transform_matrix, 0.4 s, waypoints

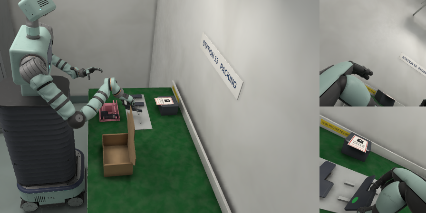R 526 -126 97, 9 24 -97, 94 -34 0, 24, tips 13 13 105, 12 63 105, 6 37 56. L 332 246 97, 41 -91 4, -82 -38 -42, 81, tips 13 10 103, 18 -89 104, 3 -89 105. Base. Camera 336 -1483 1123, 22 77 -59, 97 -20 11
right matrix: 0.327 0.941 0.087 0.526 0.909 -0.339 0.244 -0.126 0.260 -0.001 -0.966 0.097; gripper: 0.024; thumb: 0.013 0.013 0.105; index: 0.012 0.063 0.105; middle: 0.006 0.037 0.056
left matrix: -0.402 -0.821 0.405 0.332 -0.139 -0.383 -0.913 0.246 0.905 -0.424 0.040 0.097; gripper: 0.081; thumb: 0.013 0.010 0.103; index: 0.018 -0.089 0.104; middle: 0.003 -0.089 0.105
base: 0.000 0.000 0.000

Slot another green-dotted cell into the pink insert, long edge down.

right matrix: 0.077 0.997 0.019 0.526 0.962 -0.079 0.260 -0.126 0.260 -0.001 -0.966 0.114; gripper: 0.009; thumb: 0.014 0.019 0.104; index: 0.013 0.058 0.104; middle: 0.006 0.037 0.057
left matrix: -0.402 -0.821 0.405 0.332 -0.140 -0.382 -0.913 0.246 0.905 -0.424 0.038 0.097
